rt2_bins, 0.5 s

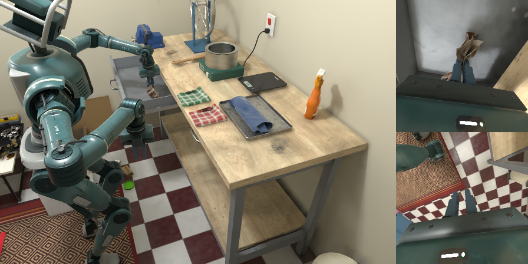R 283 -314 922, 0 0 -100, 98 -18 0, 16. L 467 373 820, 0 0 -100, 100 0 0, 5. Base. Camera 214 -1145 1647, 26 75 -61, 94 -34 -1

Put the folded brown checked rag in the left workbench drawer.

0 128 128 128 128 128 128 219 109 128 116 128 128 128 244 128 128 128
